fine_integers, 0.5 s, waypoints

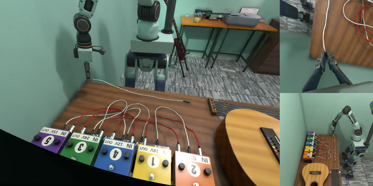R 352 -306 103, 6 -14 -99, 92 39 0, 9. Base. Camera 908 25 545, -72 -6 -69, -9 100 1
35232,-30632,10343,16617,25093,-1206,903,0,0,0

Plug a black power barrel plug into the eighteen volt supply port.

44098,-25245,14138,9800,28390,-786,26,-11,-18,0
